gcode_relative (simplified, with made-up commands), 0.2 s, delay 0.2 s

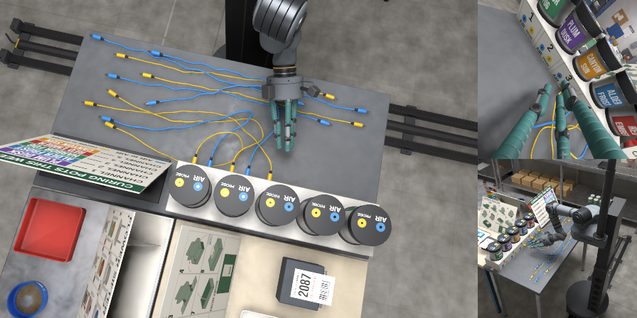R 504 165 99, 83 23 -51, 48 15 86, 26. Base. Camera 773 46 1058, -20 -1 -98, -19 98 3

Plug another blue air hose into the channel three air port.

G91 G1 X-15.7 Y10.1 Z0.2 A0.2 B0.1 C7.9 S26.3
